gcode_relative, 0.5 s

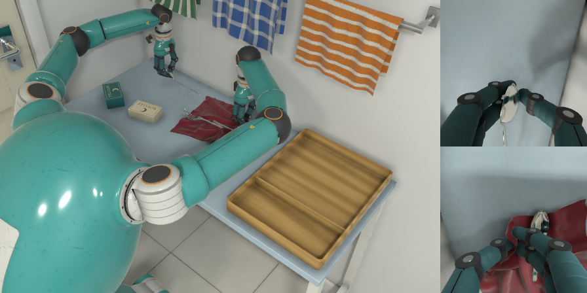R 614 -62 38, -1 0 -100, -100 0 1, 0, tips 0 -6 147, 12 6 147, -12 5 148. L 636 321 44, 1 0 -100, 100 3 1, 0, tips 0 13 145, 12 -5 147, -12 0 144. Base. Camera -294 -730 966, 56 47 -68, 65 -76 1

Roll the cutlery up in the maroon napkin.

T1 G91 G1 X8.4 Y-15.3 Z-9.5
